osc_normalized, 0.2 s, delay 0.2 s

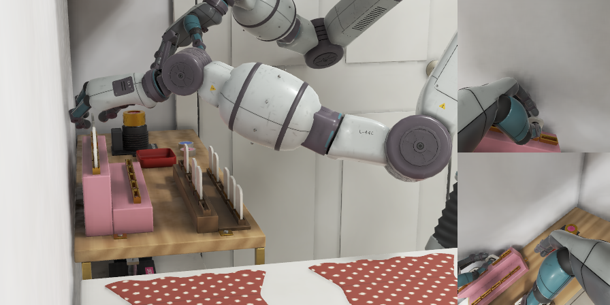R 676 -154 261, 20 73 -65, 70 -57 -43, 119, tips 21 -14 152, 30 130 154, 6 130 155. L 863 28 182, 33 -73 -60, -93 -35 -8, 18, tips 21 -39 153, 30 -76 155, 5 -77 154. Base. Camera 791 1537 482, -13 -96 -25, -99 14 -1

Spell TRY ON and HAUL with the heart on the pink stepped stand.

[0.000, 0.000, 0.000, 0.000, 0.000, 0.000, -1.00, 0.000, 0.000, 0.000, 0.000, 0.000, 0.000, 0.000, 0.000, 0.000, -0.134, 0.105, 0.056, -0.005, 0.005, -0.018, 0.66, 0.000, 0.000, 0.000, 0.000, 0.000, 0.000, 0.000, 0.000, 0.000, 0.000, 0.000, 0.000]
